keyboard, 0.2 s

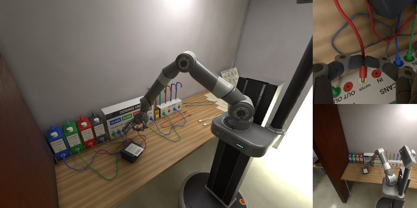R -162 734 894, -31 95 1, -92 -30 -26, 0, tips 0 -14 159, 30 99 174, 0 8 161, -30 96 176. Base. Camera 841, -1 48 88, 100 1 0

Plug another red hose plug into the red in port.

> a19 f10 w6 k1 q11 j3 thumb 0 1 0 index 0 -1 1
